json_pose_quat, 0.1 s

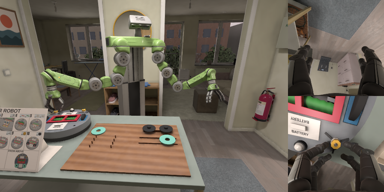R -36 -697 95, 0 -1 -100, -25 -97 1, 37, tips 18 -26 147, 18 27 147, -18 20 145, -18 -21 145. L 550 454 73, 41 -14 -90, 32 95 0, 126, tips 18 74 147, 18 -74 147, -18 -74 147, -18 74 147. Base. Camera 1123 -725 506, -77 55 -31, 59 81 -1
{"right": {"position": [-0.036, -0.697, 0.095], "rotation": [0.004, 0.992, -0.125, 0.002], "gripper": 0.037, "thumb": [0.018, -0.026, 0.147], "index": [0.018, 0.027, 0.147], "middle": [-0.018, 0.020, 0.145], "ring": [-0.018, -0.021, 0.145]}, "left": {"position": [0.550, 0.454, 0.073], "rotation": [0.221, 0.160, 0.961, -0.037], "gripper": 0.126, "thumb": [0.018, 0.074, 0.147], "index": [0.018, -0.074, 0.147], "middle": [-0.018, -0.074, 0.147], "ring": [-0.018, 0.074, 0.147]}, "base": [0.000, 0.000, 0.000]}

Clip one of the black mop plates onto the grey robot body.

{"right": {"position": [-0.032, -0.695, 0.102], "gripper": 0.036, "thumb": [0.018, -0.025, 0.147], "index": [0.018, 0.026, 0.147], "middle": [-0.018, 0.025, 0.146], "ring": [-0.018, -0.026, 0.146]}, "left": {"position": [0.551, 0.454, 0.073], "rotation": [0.221, 0.160, 0.961, -0.038]}}
